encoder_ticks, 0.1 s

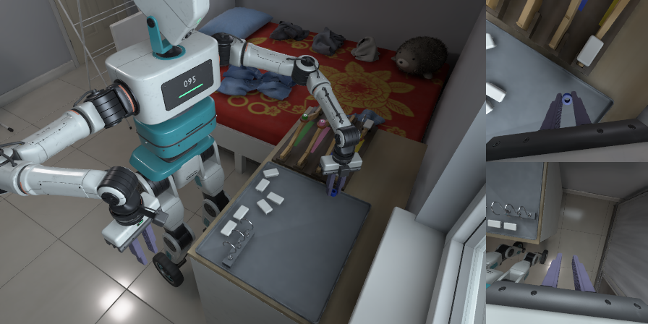R joints 118 77 -109 108 -82 96 -159, 398 -404 1028, 0 0 -100, 17 -99 0, 26. L joints 82 29 -99 60 90 -75 -9, 586 240 839, 0 0 -100, 65 76 0, 24. Torso joints 395. Base. Camera 872 -559 1772, -48 53 -70, 75 66 -2
3388,2923,805,3277,1120,3136,236,26,2975,2377,923,2729,3070,1197,1947,24,395,0,0,2048

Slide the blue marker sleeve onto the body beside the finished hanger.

3388,2922,805,3278,1120,3136,236,26,2992,2440,929,2794,3067,1182,1948,0,395,0,0,2048
